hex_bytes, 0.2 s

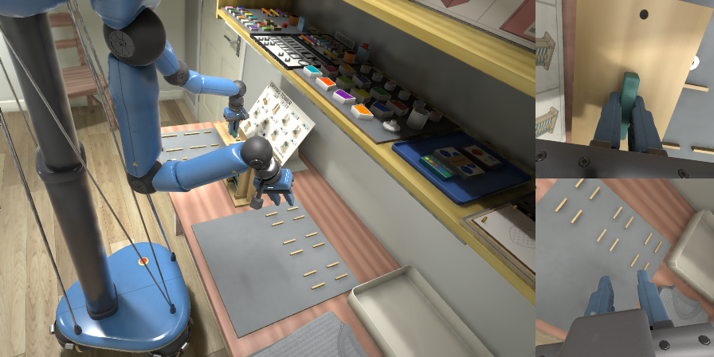R 157 645 684, 47 85 23, 87 -40 -29, 31. L -21 890 1379, 0 100 -1, -90 0 -43, 14. Base. Camera 954, 11 64 76, 99 -17 0

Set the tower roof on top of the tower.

801803804800800800AB3800800800800800800EB170287D7BF
